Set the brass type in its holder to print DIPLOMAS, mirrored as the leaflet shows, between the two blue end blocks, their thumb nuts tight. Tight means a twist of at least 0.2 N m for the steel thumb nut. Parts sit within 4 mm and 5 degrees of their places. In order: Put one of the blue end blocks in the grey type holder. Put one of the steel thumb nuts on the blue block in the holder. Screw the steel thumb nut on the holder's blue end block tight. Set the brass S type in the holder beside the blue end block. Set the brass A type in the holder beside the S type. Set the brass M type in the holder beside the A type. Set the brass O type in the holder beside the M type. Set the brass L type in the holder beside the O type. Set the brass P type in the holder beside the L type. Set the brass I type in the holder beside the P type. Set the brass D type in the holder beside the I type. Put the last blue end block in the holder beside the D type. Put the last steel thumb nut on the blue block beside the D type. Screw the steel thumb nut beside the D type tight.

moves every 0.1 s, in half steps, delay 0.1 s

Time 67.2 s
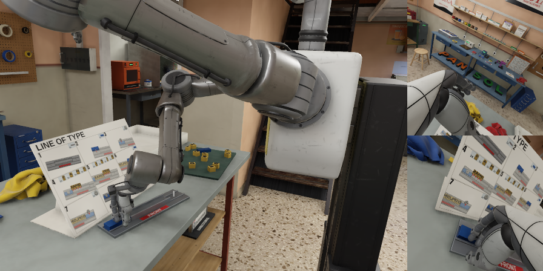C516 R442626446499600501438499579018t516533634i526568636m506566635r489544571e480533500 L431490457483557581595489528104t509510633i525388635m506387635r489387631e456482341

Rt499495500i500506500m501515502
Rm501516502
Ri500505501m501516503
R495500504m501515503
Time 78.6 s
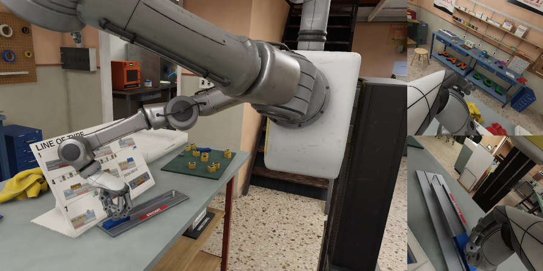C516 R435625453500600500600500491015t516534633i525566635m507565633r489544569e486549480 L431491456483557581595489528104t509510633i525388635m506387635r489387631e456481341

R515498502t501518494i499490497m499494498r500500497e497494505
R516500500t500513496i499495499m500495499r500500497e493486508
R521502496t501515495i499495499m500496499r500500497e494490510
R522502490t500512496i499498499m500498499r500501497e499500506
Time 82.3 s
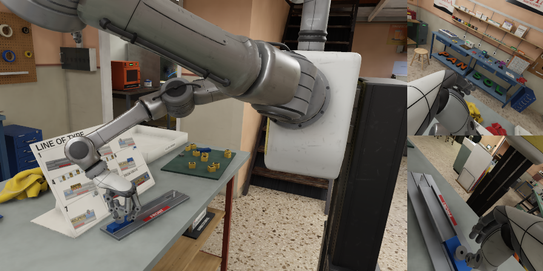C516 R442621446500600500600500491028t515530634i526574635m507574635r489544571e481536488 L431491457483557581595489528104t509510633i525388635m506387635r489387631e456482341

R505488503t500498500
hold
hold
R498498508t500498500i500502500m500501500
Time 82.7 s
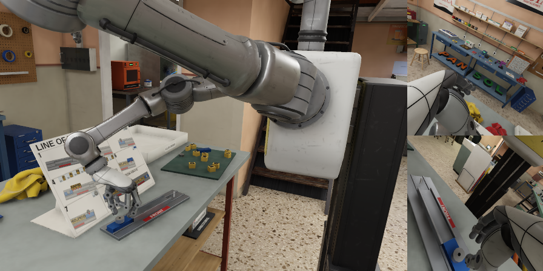C516 R443619447500600500600500491030t515528634i526574635m507574635r489544571e481535488 L431491456483557581595489528104t509510633i525388635m506387635r489387631e456482341

R492498514
R490498517i500501500m500501500
R490496517
R496496511
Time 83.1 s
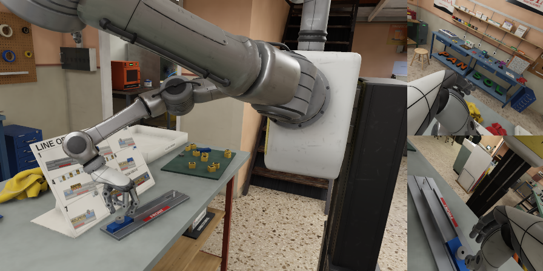C516 R440619449500600500600500491033t515526634i526575635m507575635r489544571e481537487 L431491456483557581595489528104t509510633i525388635m506387635r489387631e456482341

R501498505
hold
hold
hold
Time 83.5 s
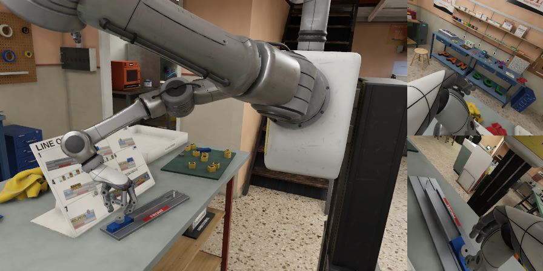C516 R439619450500600500600500491033t515526634i526575635m507575635r489544571e481538487 L431491456483557581595489528104t509510633i525388635m506387635r489387631e456482341

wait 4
R507502504
R507508504
R506514501
R506518501
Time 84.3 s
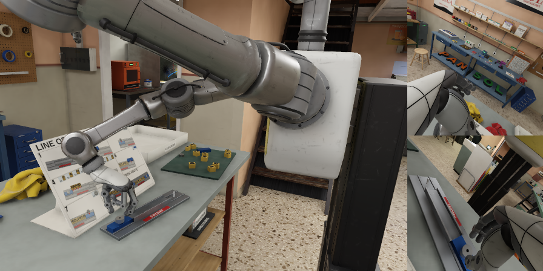C516 R439621450500600500600500491033t515526634i526575635m507575635r489544571e482540486 L431491456483557581595489528104t509510633i525388635m506387635r489387631e456482341

R506522501
R505520503
R506516501
R506510501
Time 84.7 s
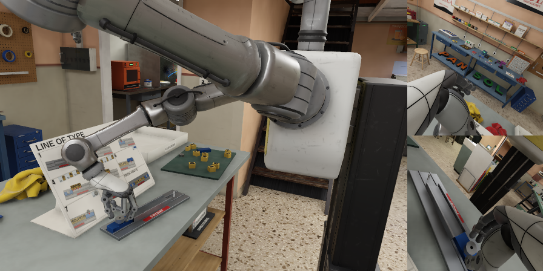C516 R439626450500600500600500491033t515526634i526575635m507575635r489544571e484545483 L431491456483557581595489528104t509510633i525388635m506387635r489387631e456482341

hold
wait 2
R507498504
Rt500501500i500498500m500499500
Rt501504500i500495500m500495500
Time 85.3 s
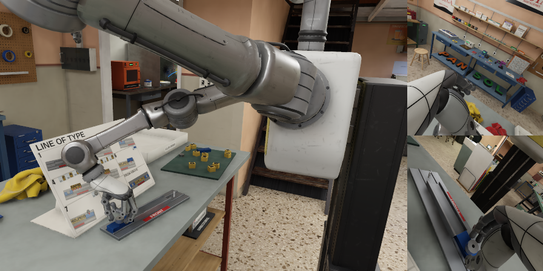C516 R439627450500600500600500491032t515526634i526575635m507575635r489544571e484546482 L431491456483557581595489528104t509510633i525388635m506387635r489387631e456482341

Ri500495500
Ri500495500m500495500
Rt500503501
hold
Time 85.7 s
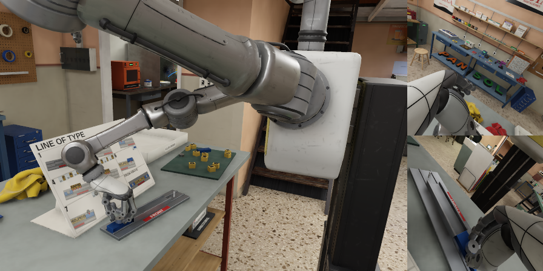C516 R439627450500600500600500491023t515530634i526569636m507569635r489544571e484546482 L431491456483557581595489528104t509510633i525388635m506387635r489387631e456482341

Rt500499500
Rt500508497i499495498m499495498r500500499
R508496502500502500500t501515495i499491497m499492497r500500497
R508496502500522500500t501515496
R507496504500546500500t501515496i499492498m500492497r500500497
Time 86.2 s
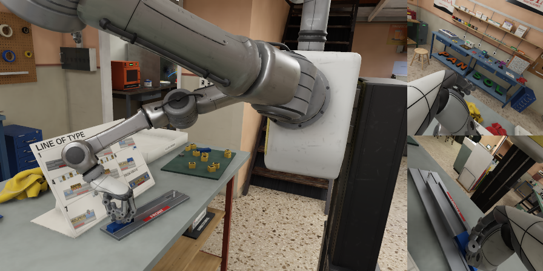C516 R439627450500600500599500485019t516532634i526566635m506568635r489544569e484546484 L431491456483557581595489528104t509510633i525388635m506387635r489387631e456482341

R507496504500574500500t501515496r500500497
R507496504499596502500t501514496r500500497
R506496506499606502500t501513497i499494499m500493498r500500497
R506496506497608501500t500512497i499495499m500494498r500501497
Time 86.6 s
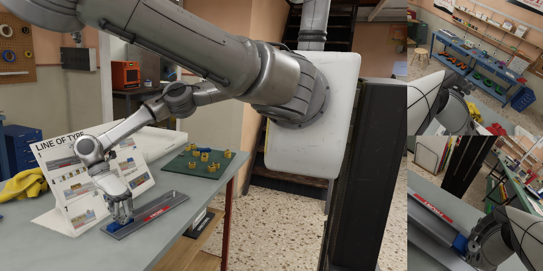C516 R439627450500600502571501430018t516532634i526566635m507568635r489544565e483540508 L431491457483557581595489528104t509510633i525388635m506387635r489387631e456482341

R507496504497610501500t500510497i499496499m500495498r500501497
R507498504497610501500t500507498i499497499m500496498r500501497
R507498504497610501500t500505499i499498499m500496499r500501498
R507496504497610501500t499504499m500497499
